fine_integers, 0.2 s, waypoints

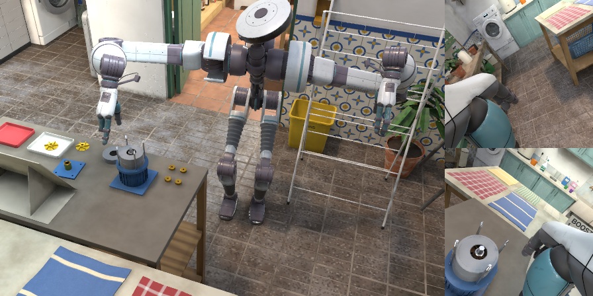R 661 -501 210, 0 0 -100, 100 -5 0, 77, tips 21 -8 153, 21 124 154, 8 54 93. L 416 527 258, 0 0 -100, -100 0 0, 119, tips 21 14 152, 30 -130 154, 6 -130 154. Base. Camera 1956 128 1253, -77 -11 -63, -17 98 4
66082,-50130,20953,-22784,-21614,-77,7739,2137,-847,15302,2105,12420,15442,845,5445,9278,41572,52709,25829,-22209,22208,22,11900,2137,1355,15193,2992,-12962,15359,577,-13013,15448,0,0,0

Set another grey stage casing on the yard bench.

69871,-42968,23143,-22856,-21543,-42,7671,2115,-839,15304,2104,12410,15447,848,5444,9230,41585,52727,25833,-22209,22210,-10,11900,2137,1355,15193,2992,-12962,15359,577,-13013,15448,16,17,-2
